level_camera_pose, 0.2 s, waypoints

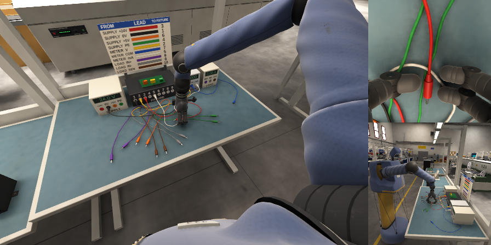R -25 634 592, -6 100 -1, 19 0 -98, 22, tips 0 -23 159, 15 22 160, -15 22 160. Base. Head -15 48. Camera 641, 0 75 67, 100 0 0
R494658398494600499519500402022t500500500i500500500m500500500 B500500500 E500500

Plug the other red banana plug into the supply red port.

R494658398494600499519500402020t500503500i500498500m500498500
